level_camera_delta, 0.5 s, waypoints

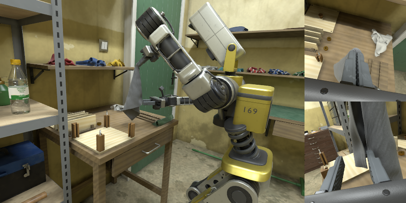R -41 228 981, -87 -3 -50, -50 0 87, 40. L -69 9 981, -64 61 47, 59 0 81, 2. Base. Camera 1182, 1 22 98, 100 -6 0

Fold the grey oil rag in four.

R500500500500500500460 L500500500500500500498 B500500500
